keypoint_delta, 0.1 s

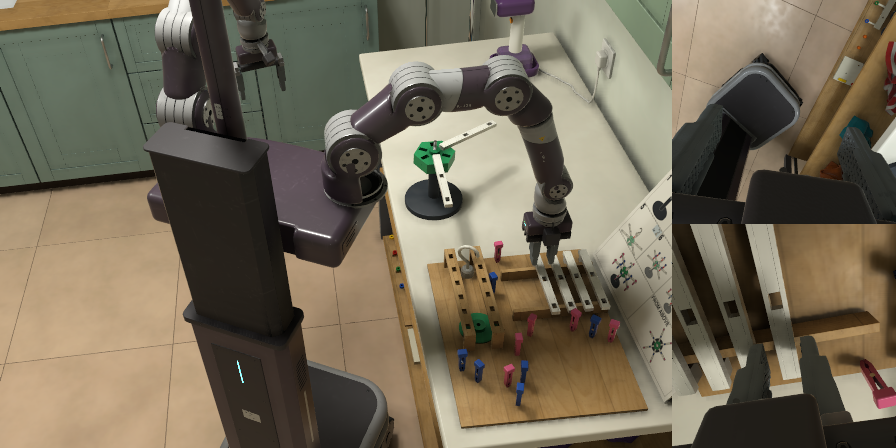R 371 1283 1236, 0 100 0, -100 0 -6, 27. L -268 1090 1694, 0 100 0, 96 0 28, 94. Base. Camera 1363, -5 68 73, 100 7 0

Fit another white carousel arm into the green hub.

R500508500 L500500500500500500500500500 B500500500
